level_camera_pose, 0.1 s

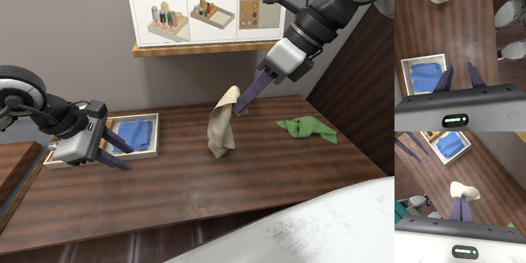R 109 235 295, -38 92 14, 59 12 80, 2. L -209 370 219, 25 96 12, 15 8 -98, 45. Base. Head -19 49. Camera 1302, 0 75 66, 100 0 0
R527559324462592514559512580002 L448592305525596512515508402045 B500500500 E500500

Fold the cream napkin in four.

R526554323457589514548509587000 L448592305525596512516508402045 E501500
